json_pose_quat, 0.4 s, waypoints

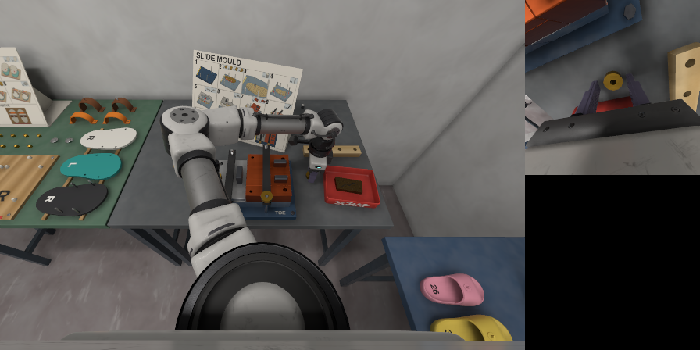R 685 -175 7, 0 0 -100, 99 -14 0, 48. Base. Head 0 54. Camera 243 0 611, 58 0 -81, 0 -100 0
{"arm": {"position": [0.685, -0.175, 0.007], "rotation": [0.000, 0.754, 0.657, 0.002], "gripper": 0.048}, "base": [0.000, 0.000, 0.000], "head": [0.001, 0.949]}

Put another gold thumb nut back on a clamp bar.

{"arm": {"position": [0.685, -0.175, -0.001], "rotation": [0.001, 0.754, 0.657, 0.002]}, "head": [-0.001, 0.948]}
